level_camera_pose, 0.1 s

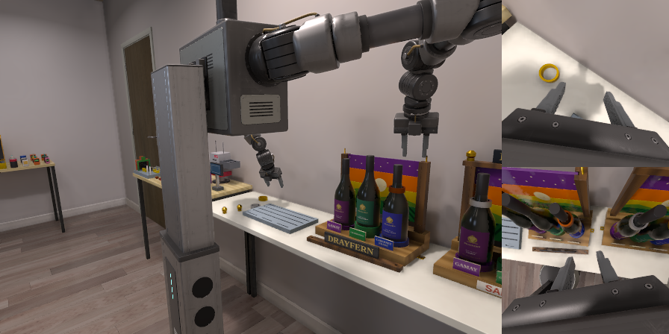R 490 153 916, 17 94 29, 86 0 -51, 41. L 118 427 1646, 28 82 50, 88 0 -48, 72. Base. Camera 542, -1 19 98, 100 4 0
R623538479517594529586500449041 L530607662528582550588500452072 B500500500

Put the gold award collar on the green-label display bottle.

R622538479 L522610672525582552590500457072
